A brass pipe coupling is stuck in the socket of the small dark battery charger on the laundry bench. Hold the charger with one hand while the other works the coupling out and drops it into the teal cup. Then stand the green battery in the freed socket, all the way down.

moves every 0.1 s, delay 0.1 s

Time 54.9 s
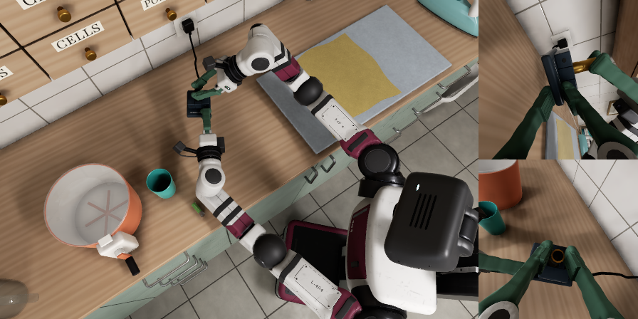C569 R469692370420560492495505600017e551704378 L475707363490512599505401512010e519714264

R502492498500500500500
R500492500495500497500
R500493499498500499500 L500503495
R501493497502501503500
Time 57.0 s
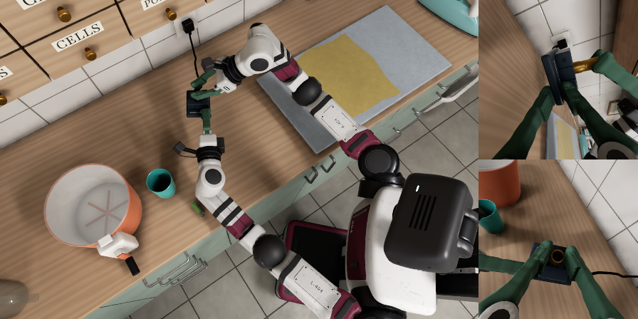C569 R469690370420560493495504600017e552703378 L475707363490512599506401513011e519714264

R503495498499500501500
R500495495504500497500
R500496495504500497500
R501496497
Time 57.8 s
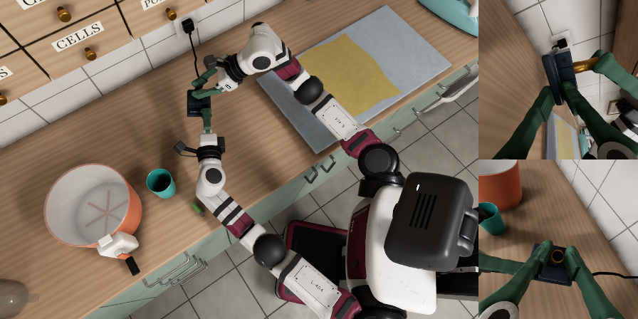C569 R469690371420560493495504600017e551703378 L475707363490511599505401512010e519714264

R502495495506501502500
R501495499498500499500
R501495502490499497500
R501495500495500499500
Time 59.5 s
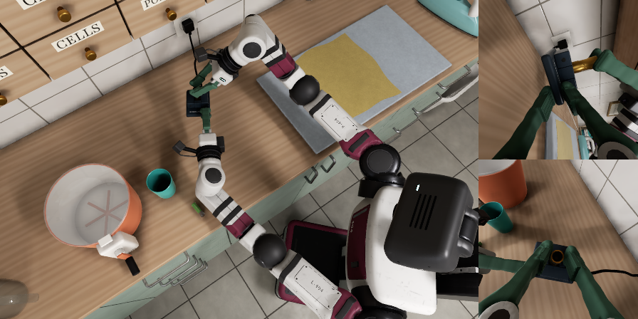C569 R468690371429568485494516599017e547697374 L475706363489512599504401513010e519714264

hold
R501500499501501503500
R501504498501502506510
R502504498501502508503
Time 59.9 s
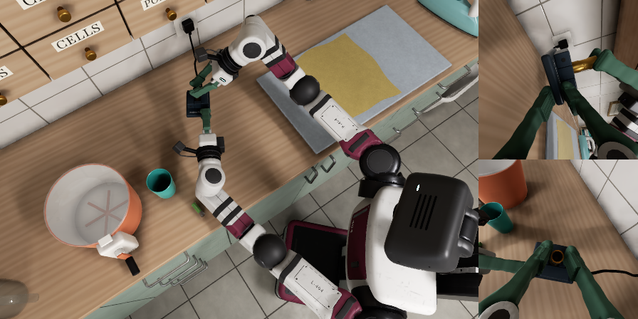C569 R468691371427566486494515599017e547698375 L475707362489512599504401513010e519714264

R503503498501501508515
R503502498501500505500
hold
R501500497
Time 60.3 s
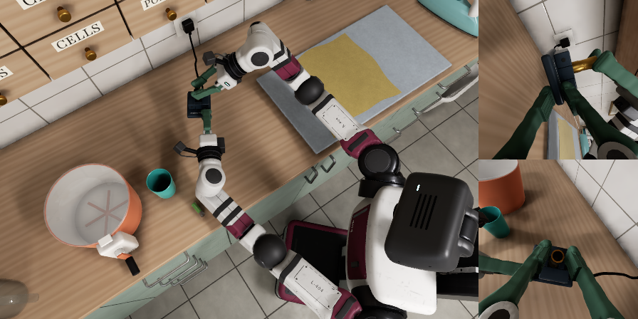C569 R468692372420559488494513599028e552704378 L475708363490513599504401514010e519714264

hold
hold
hold
R501502497
R501506497
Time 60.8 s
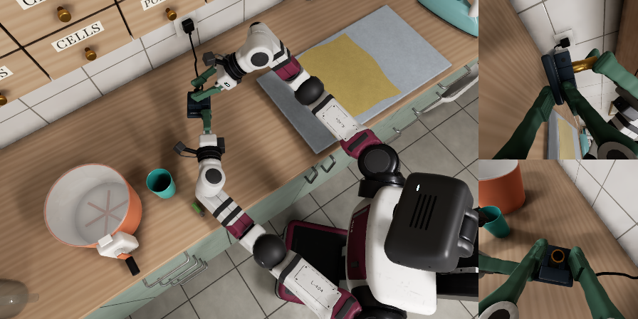C569 R468692371421559487494513599032e552704378 L475708362490513599504401514010e519714264

R501507497
R501506497
R501503497
hold
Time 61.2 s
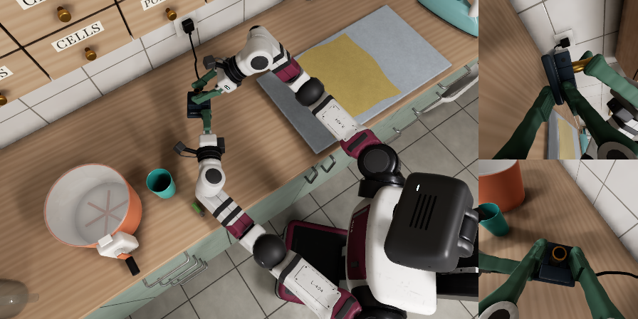C569 R468696371421560487494513599032e553706379 L475708362490513599504401514010e519714264

hold
hold
R501499498500500500468
hold
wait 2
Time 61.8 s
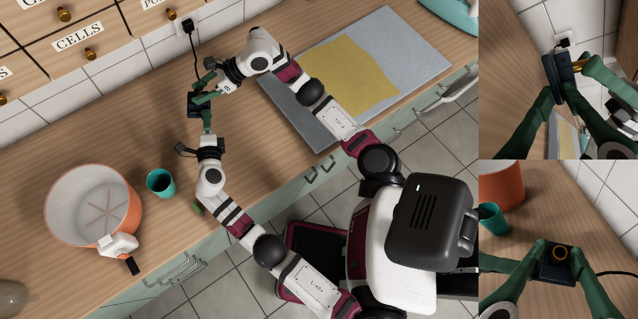C569 R468696371421560487494514599030e553707379 L475708362490513599504401514010e519714264

hold
hold
hold
hold
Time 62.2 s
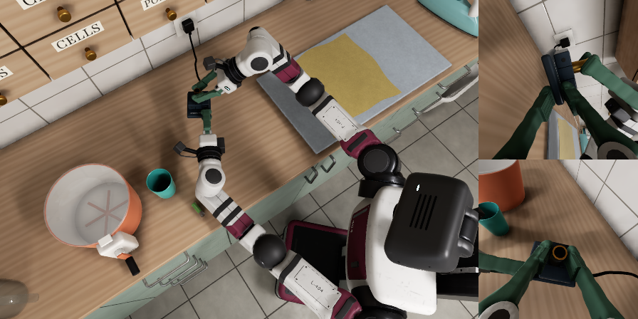C569 R468696371421560487494513599018e553707379 L475708362490513599504401514010e519714264

hold
hold
R501496497502500500500
R501493497505500500500
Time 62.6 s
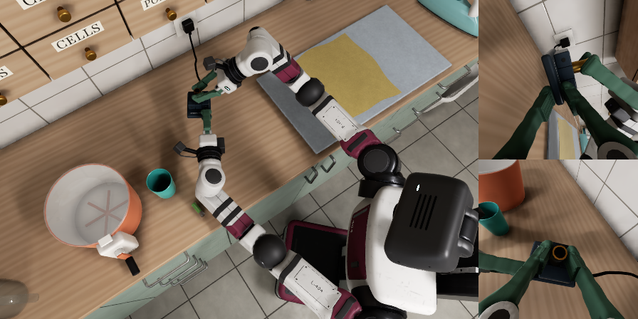C569 R468696371421560487494513599018e553707379 L475708362490513599504401514010e519714264

R501491496507501501500
R502490495508501504500
R501490496504500502500
R500491499495500495500
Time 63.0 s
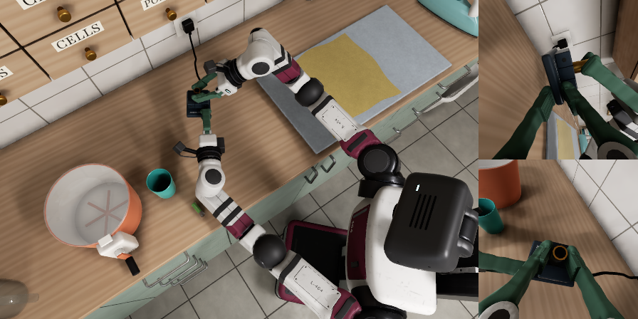C569 R468694370420559494495504600018e552706378 L475707362490511599505401512011e519715264

R500492499495500493500
R500492497504501497500
R501492496506501503500
R502492498498501509500
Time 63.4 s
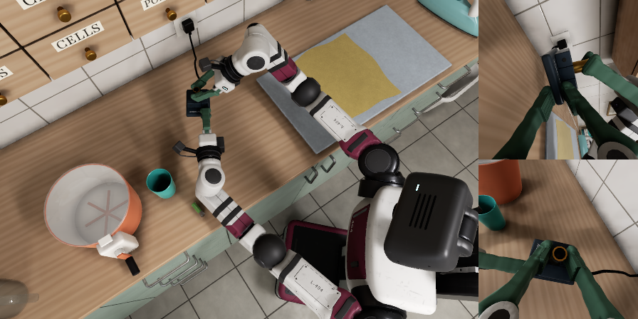C569 R468694370424565493494504600018e549703376 L475706362489511599505401512011e519714264

R503492499495500509500
R502492499499500503500
R500492497502500499500
hold
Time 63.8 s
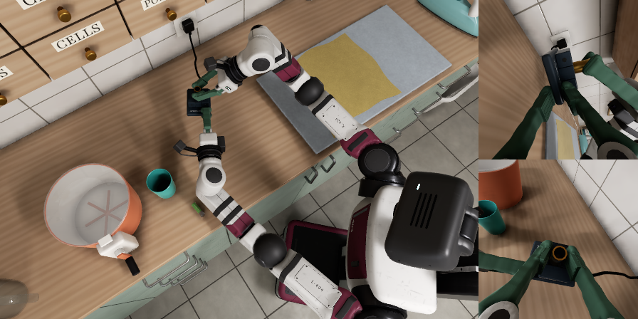C569 R469693371420560492494506600018e552705378 L475706363489511599505401512011e519714264

hold
R502493498500501501500
hold
hold
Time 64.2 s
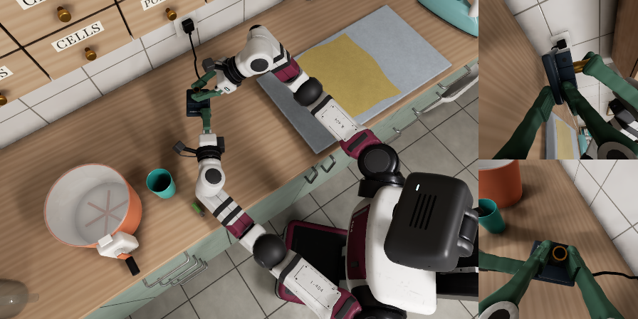C569 R468693371421561492494505600018e551704378 L475706363489511599505401512010e519714264

R503492498501501508500
R505491498501501512500
R504491498501500505500
R501491498501500494500
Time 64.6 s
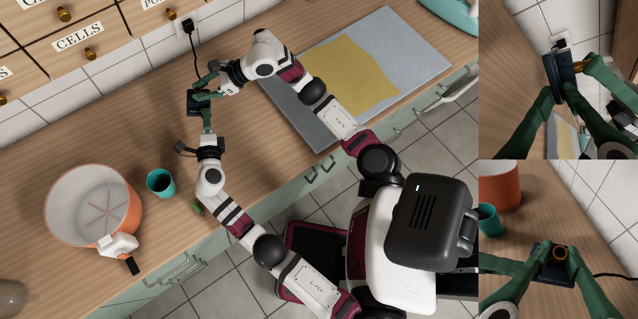C569 R469693371416554494495503600018e555707380 L475706363490511599506401512011e519714264

R497492496501500488500
R497492496502500489500
R500492497504501500500
R504492497505501509500
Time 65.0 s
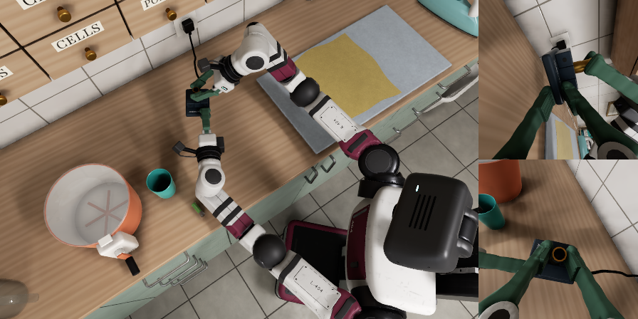C569 R468692370424565495494501600018e548702376 L474706362489511599505401511011e519714264

R505492498501501509500
R503492499496500504500
R501493498495499502500
hold
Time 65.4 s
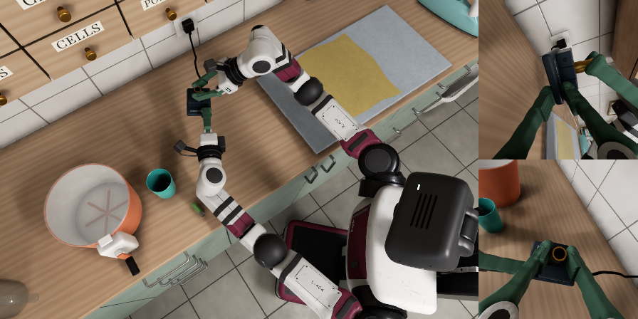C569 R469692370420560494495502600018e551704378 L475706363489511599506401512011e519714264

hold
R502493498500501501500
hold
hold
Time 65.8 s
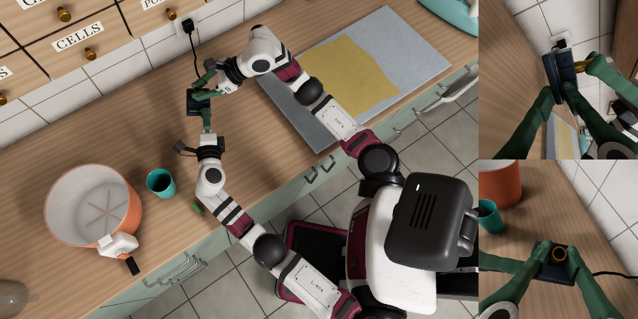C569 R469692370420560494494503600018e551704378 L475706363490511599506401512011e519714264

R503495500496500504500
R504496501493500505500
R504495500498500504500
R503494497505501502500
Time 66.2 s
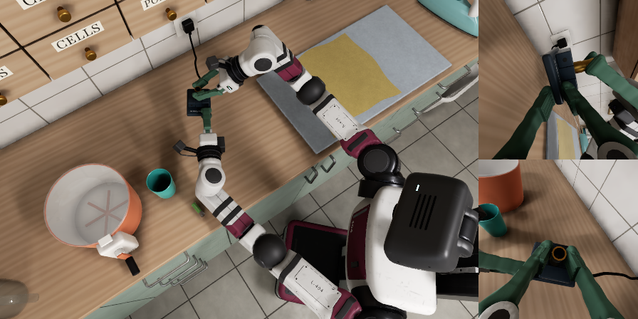C569 R469692371418557490494508599018e554705379 L475706363490512599506401513011e519714264

R502495494508502500500
R502495494508501500500
R502496497502500500500
R502496500495499499500
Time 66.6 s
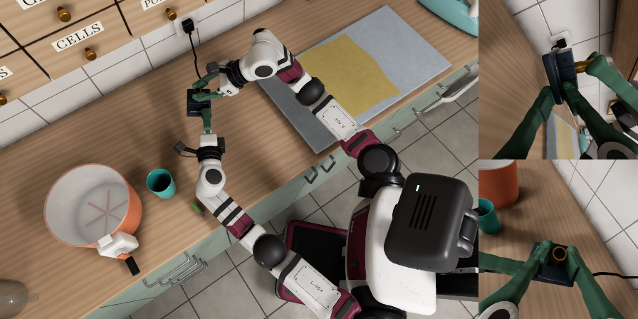C569 R469692370418557497496498600018e553705379 L475706362490511599506401511011e519715264

R502495501491499498500
R502495500492499498500
R501495498498500499500
R501495496505501500500
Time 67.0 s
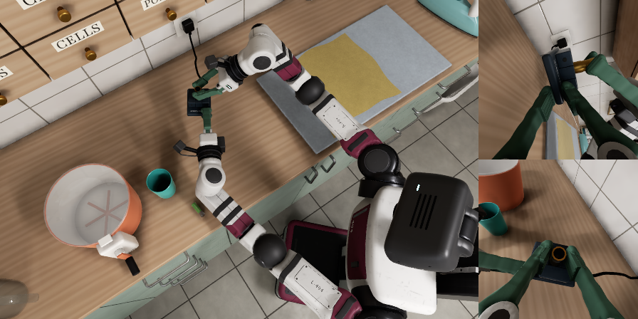C569 R469692371420559490494508600018e552704378 L475706363490512599505401512011e519714264

R502495495508502500500
R502495495507501500500
R502496497502500501500
R503496499497500503500
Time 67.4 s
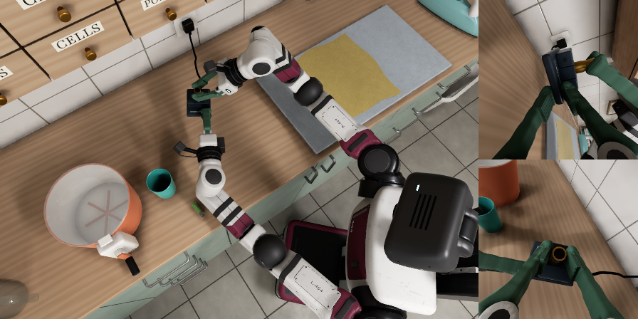C569 R469692370420560496495499600018e551704378 L475706362490511599505401512011e519715264

R503495499496500503500
hold
hold
R502496497
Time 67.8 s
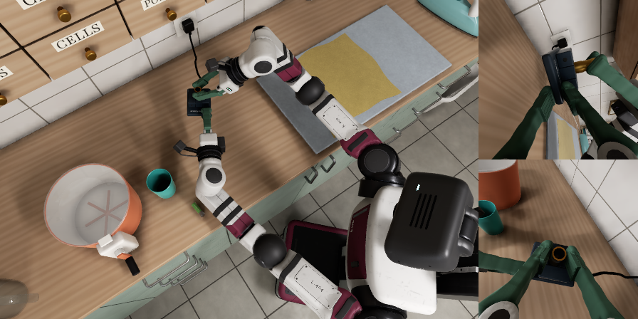C569 R469692371419558494495503600018e553705379 L475706363490512599506401513011e519714264

hold
R503497497502500502500
R503499496505500503500
R503500496506500503500
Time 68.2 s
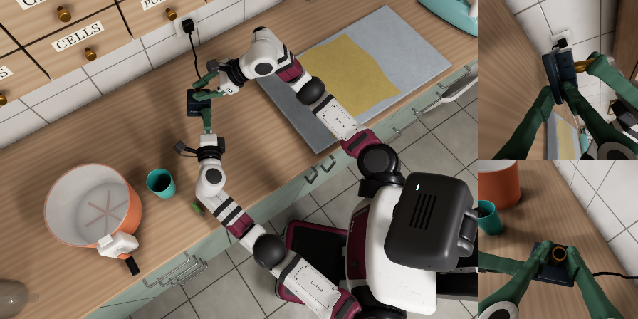C569 R469692370417556496495500600018e554706379 L475707362490511599506401512011e519715264

R502501496506500502500
R502501497501500499500
R502500498495499496500
R501499499492499495500
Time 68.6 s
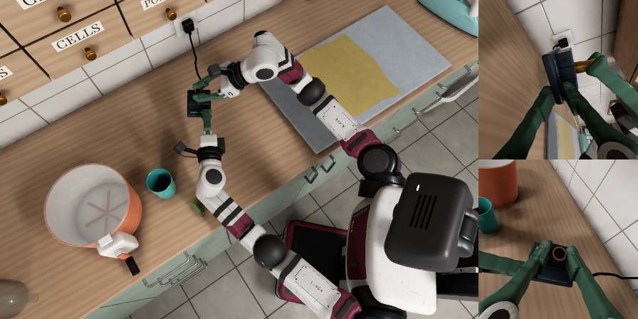C569 R469693370418557496495499600018e554706379 L475707362490513599505401513011e519715264

R501498499493499495500
R502498497501500497500
R502497495507501500500
R503497496502501503500
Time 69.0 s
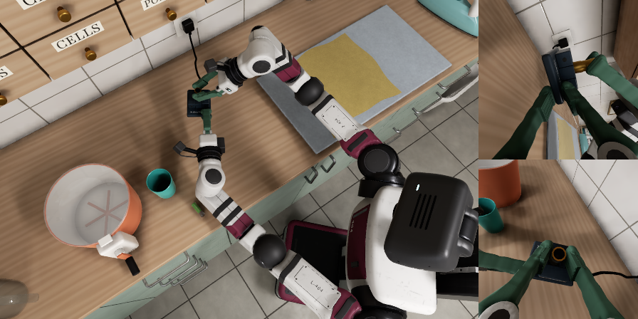C569 R469693370420560496495500600018e552705378 L475707362490512599505401512011e519715264

R504497498495500506500
R503497498498499504500
R502497497504500500500
R501497496502500498500
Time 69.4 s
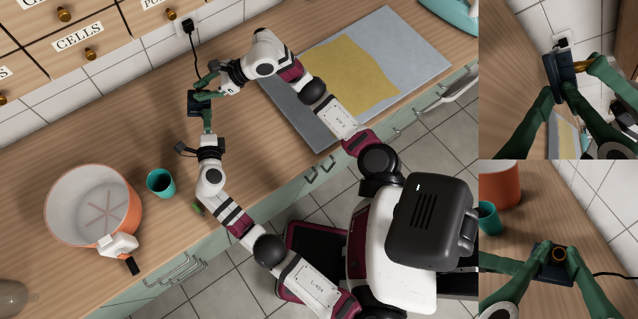C569 R469693371417556495495502600018e554706380 L475707363490512599506401513011e519715264

R501497496498500497500
R502497497499500498500
R503497498501500500500
R503497497
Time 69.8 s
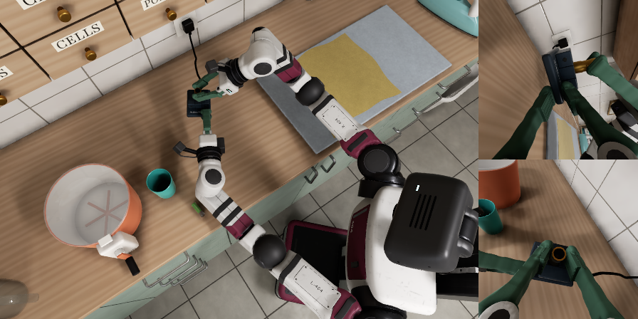C569 R469693370419558495495502600018e553705379 L475707362490512599505401512011e519715264

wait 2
R502497497
hold
R502496497
R502494497
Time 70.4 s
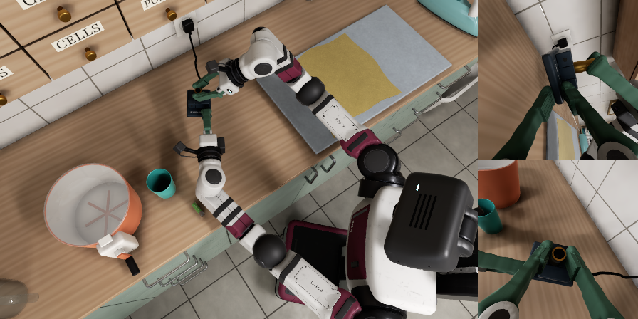C569 R469693370419558495495501600018e553705379 L475707362490512599505401512011e519715264

R502493497501500501500
R502493497
R503493497
R503493497501500500500
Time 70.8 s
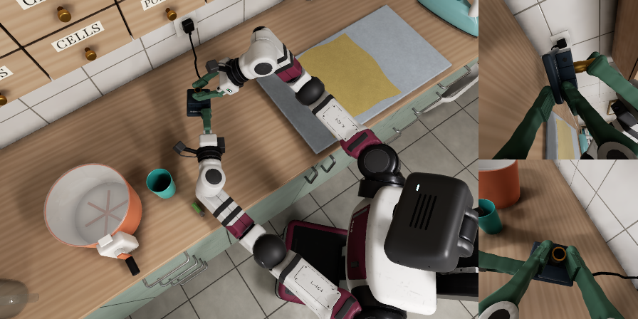C569 R469692370418558495495500600018e553705379 L475706362490511599506401512011e519715264

hold
hold
R502494497
hold
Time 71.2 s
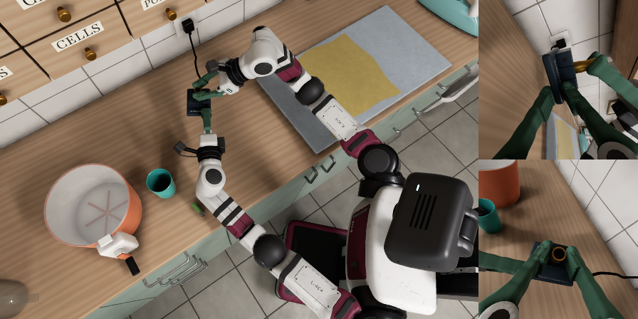C569 R469692370419558496495500600018e552704378 L475706362490511599506401511011e519715264

hold
R503493497498500501500
R503491498497500501500
R503491498497500500500
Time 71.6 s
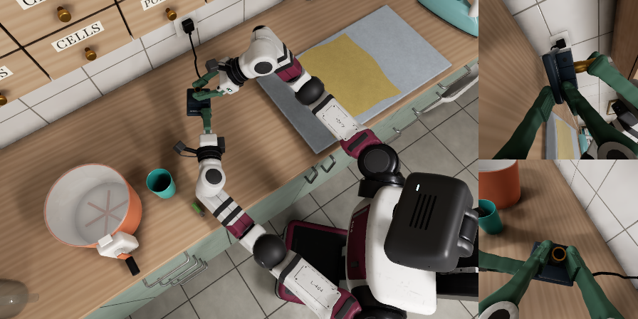C569 R469691370419558494494502600018e552704378 L475706362490510599506401511011e519715264

R503491499497500500500
R504490499496500501500
R504494499497500500500
R502499499498500499500
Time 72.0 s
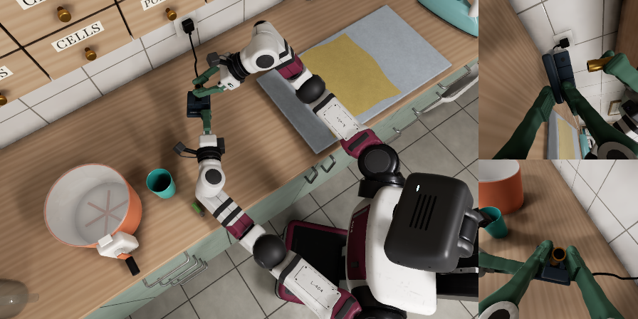C569 R470688370418557491494507600018e553702379 L475708362490513599504401513010e519715264

hold
hold
hold
hold
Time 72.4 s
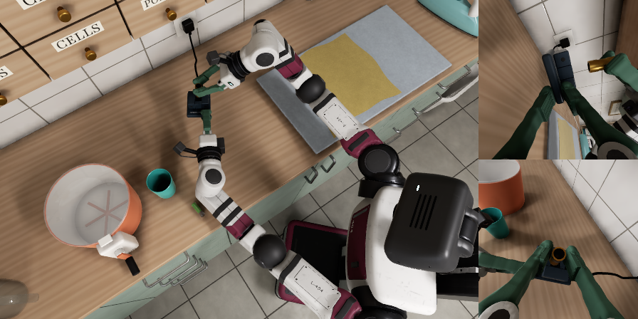C569 R470688371419557490494508599018e553702379 L475708362490513599504401514010e519714264

hold
R501500499
R501500499
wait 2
R491495488503497500500
